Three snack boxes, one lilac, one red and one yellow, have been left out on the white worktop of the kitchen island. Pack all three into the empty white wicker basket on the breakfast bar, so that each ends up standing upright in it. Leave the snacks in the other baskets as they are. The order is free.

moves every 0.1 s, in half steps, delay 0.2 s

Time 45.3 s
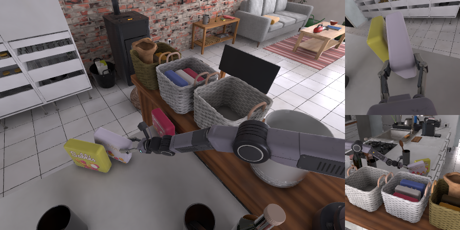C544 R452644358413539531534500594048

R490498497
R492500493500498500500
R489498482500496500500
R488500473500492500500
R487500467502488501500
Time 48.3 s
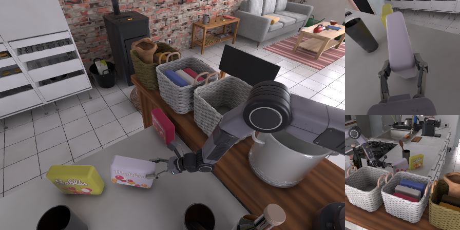C544 R480644331408539508509500600048

R491500481501498498500
R482498459500494494500
R474498435500490494500
R465498418499486497500
R444500424500488500500
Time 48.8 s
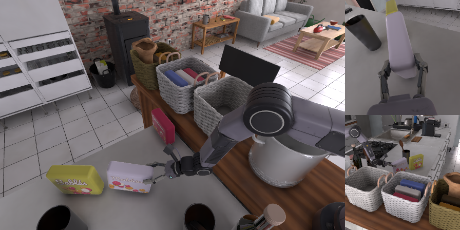C544 R476644322410543504504500600048

R425500439500494500500
R413500456500504500500
R410498474499512502500
R421498490499510502500
R437498501500506500500
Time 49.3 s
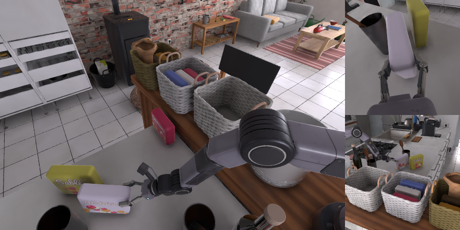C544 R456644307410543503503500600048

R448500507500506500500
R455500509501506503500
R467498511501506503500
R480498510500508500500
R494498513499512502500
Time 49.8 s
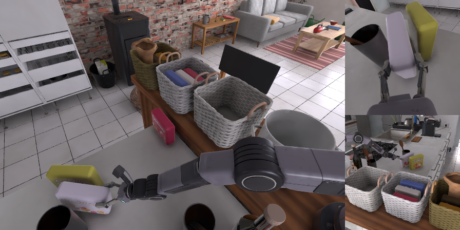C544 R442644308410543508509500600048

R501500517499512502500
R505500518500512500500
R505500518500512500500
R505500518500512500500
R505500518502512501500
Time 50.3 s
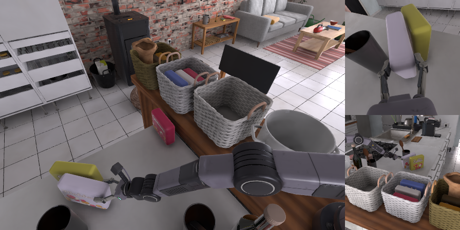C544 R441644312412544518520500598048

R505498516501512503500
R504498514499512502500
R503498511500512500500
R501500509500510500500
R501500509500510500500
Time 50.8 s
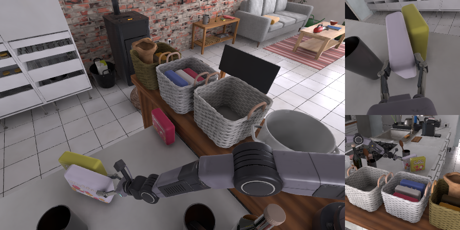C544 R443644317414544528531500595048

R501500511500510500500
R504500514501512503500
R509500518501514503500
R516498524500514500500
R522498530500514500500
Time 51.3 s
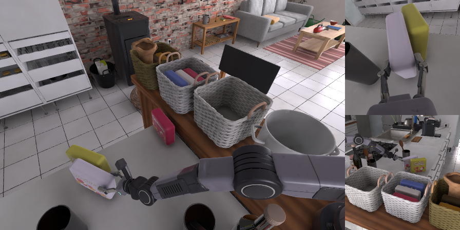C544 R444644320418543537542500591048

R526500531500512500500
R527500527500510500500
R529498528502510501500
R529500528502510501500
R530500526499510502500
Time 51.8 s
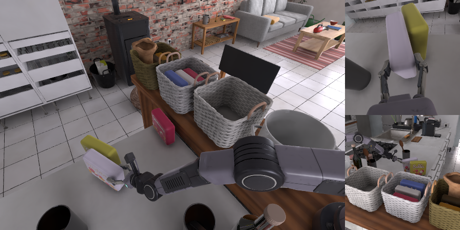C544 R451644328423544546552500586048

R527498521499508502500
R519500506500496500500
R512500489500486500500
R519498479500478500500
R535498475502472501500
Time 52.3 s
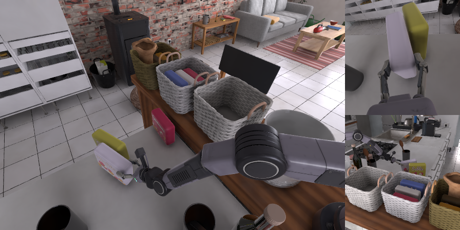C544 R457644331423544546551500586048

R557500478502470501500
R577500480500472500500
R589500484498480499500
R591500491500488500500
R572500497
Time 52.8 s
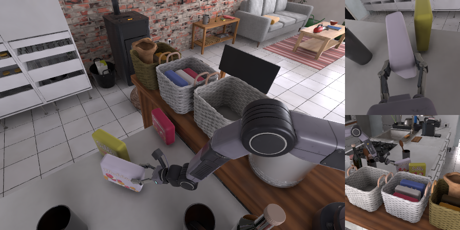C544 R474644326414544526529500596048

R550500501499498502500
R527500502
hold
hold
hold
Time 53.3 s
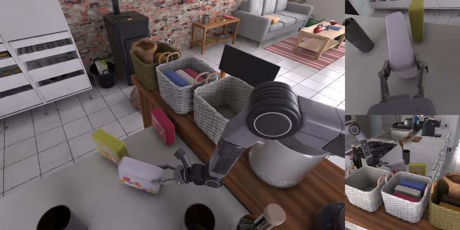C544 R486644325413543523526500597048

R503502503498502493500
R507502504495502484500
R511504506492504479500
R513504506491506474500
R515502507490508472500
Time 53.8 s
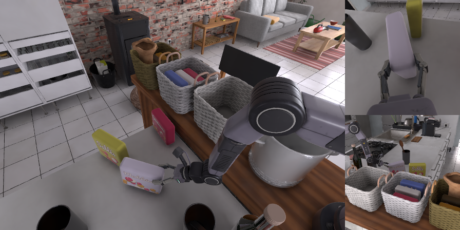C544 R488645326419554523528501596048

R515500507490508472500
R517504507489506469500
R516502509487506467500
R515502507487508467500
R515500507489508467500
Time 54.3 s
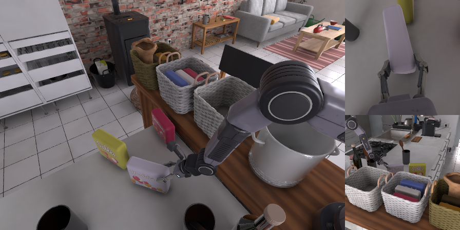C544 R492645328438576521534502594049

R515500507489506469500
R515500507489506469500
R515502507489508469500
R515502507488508471500
R515502507491506474500
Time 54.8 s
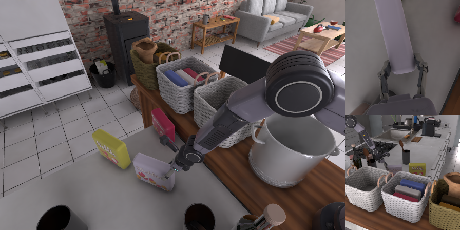C544 R495645330463592515541501591049

R511498506493504481500
R513480506497502489500
R515454507
R520426509
R524410510
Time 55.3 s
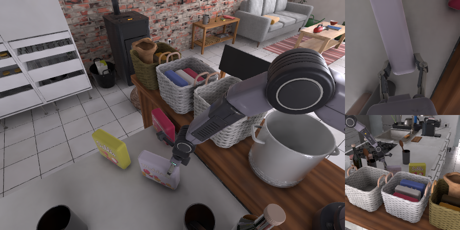C544 R499640332478597512544499590048

R523420507
R517444505
R510470503
hold
hold
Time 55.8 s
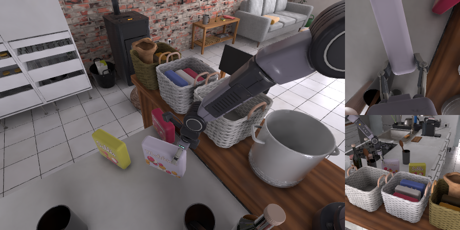C544 R504623333477597512544499590048

hold
hold
R491486514499506502500
R485468529499514502500
R479446546499524502500
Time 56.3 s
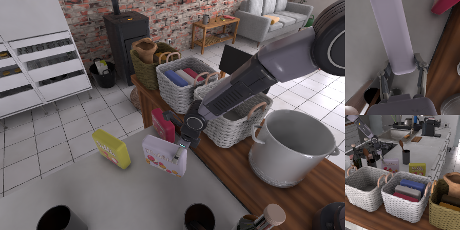C544 R503622335477597512545500589048

R474430561501532503500
R480416571501536503500
R487406574501540503500
R496400574501544503500
R505400571501546503500
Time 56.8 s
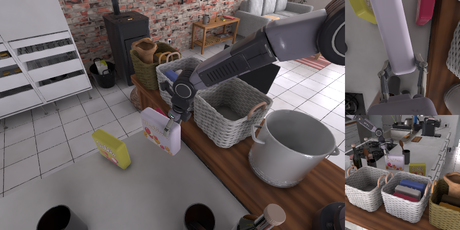C544 R498602351481596518570501571048

R516402568501548503500
R525402567501550503500
R536402566501554503500
R545406562501558503500
R557418560501560503500
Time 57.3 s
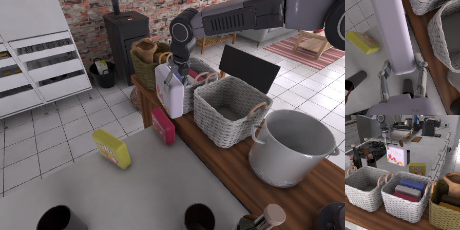C544 R504574370490596526595502530048

R566432558502564501500
R571450554503566499500
R572468550501564498500
R573486548501564498500
R572504546501566496500
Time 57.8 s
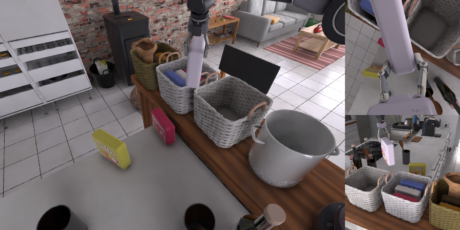C544 R522557386507596527595502469048

R570522545501566496500
R563542545501562498500
R546572542500554500500
R527596536497542501500
R512602523499524504500
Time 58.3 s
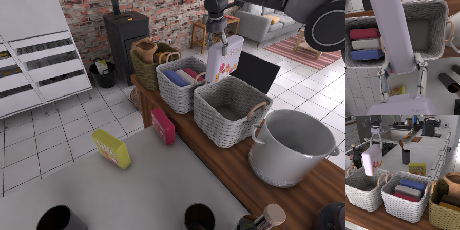C544 R540567398522596518561500421048

R501594511501510504500
R497588503
R500586500
R501586498
R500584500
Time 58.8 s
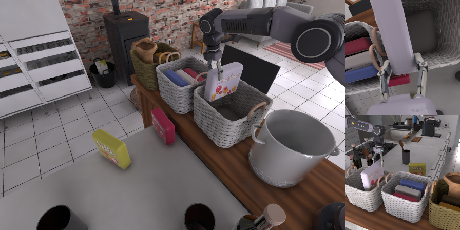C544 R541593401522597514552501414048

R498584499
R498580499
R501566498
R500550500
R500536500
